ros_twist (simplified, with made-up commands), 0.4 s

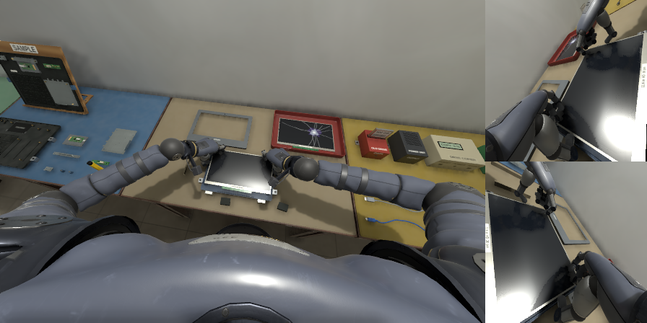R 429 -84 27, 9 5 -100, 81 58 10, 32, tips 16 14 108, 16 80 109, 6 43 74, -10 40 66, -21 39 60. L 447 155 30, 8 -6 -99, -70 70 -10, 32, tips 15 -15 108, 16 -79 109, 6 -44 74, -10 -40 66, -21 -39 60. Base. Head 5 62. Camera 114 5 649, 47 4 -88, 9 -100 0

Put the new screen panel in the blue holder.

right_twist: {linear: {x: -0.002, y: 0.002, z: -0.008}, angular: {x: 0.00, y: 0.00, z: 0.00}}
right_gripper: {position: 0.029}
right_thumb: {thumb_x: 0.000, thumb_y: 0.000, thumb_z: 0.000}
right_index: {index_x: 0.000, index_y: 0.000, index_z: 0.000}
right_middle: {middle_x: 0.000, middle_y: 0.000, middle_z: 0.000}
right_ring: {ring_x: 0.000, ring_y: 0.000, ring_z: 0.000}
right_little: {little_x: 0.000, little_y: 0.000, little_z: 0.000}
left_twist: {linear: {x: -0.003, y: 0.003, z: -0.009}, angular: {x: 0.00, y: 0.00, z: 0.00}}
left_gripper: {position: 0.028}
left_thumb: {thumb_x: 0.003, thumb_y: -0.003, thumb_z: 0.000}
left_index: {index_x: 0.000, index_y: 0.000, index_z: 0.000}
left_middle: {middle_x: 0.000, middle_y: 0.000, middle_z: 0.000}
left_ring: {ring_x: 0.000, ring_y: 0.000, ring_z: 0.000}
left_little: {little_x: 0.000, little_y: 0.000, little_z: 0.000}
cmd_vel: {linear: {x: 0.000, y: 0.000}, angular: {z: 0.000}}
head: {pan: 0.00, tilt: 0.00}
